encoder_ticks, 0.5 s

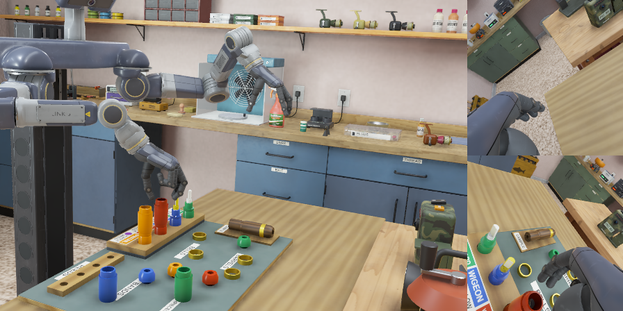R joints 61 87 -91 106 83 -50 8, 490 -161 137, 2 5 -100, 77 64 5, 41, tips 15 19 125, 24 75 126, 7 75 125, -10 41 64, -22 40 58. L joints 48 92 -55 87 63 -98 39, 560 275 316, -1 0 -100, -99 -17 1, 96, tips 15 12 123, 21 -106 124, 4 -106 125, -13 -107 122, -28 -104 102. Torso joints 532. Base. Camera 1200 -1142 511, -46 86 -22, 88 48 6
2743,3038,1016,3259,2996,1474,2134,41,15,19,125,24,75,126,7,75,125,-10,41,64,-22,40,58,2595,3097,1424,3042,2767,928,2496,96,15,12,123,21,-106,124,4,-106,125,-13,-107,122,-28,-104,102,532,0,0,2048

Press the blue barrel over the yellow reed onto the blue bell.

2822,3040,1049,3169,3069,1434,2030,42,15,18,124,24,75,126,7,76,125,-10,41,65,-21,39,60,2597,3091,1420,3046,2764,932,2498,96,15,12,123,21,-106,124,4,-106,125,-13,-107,122,-28,-104,102,536,0,0,2048
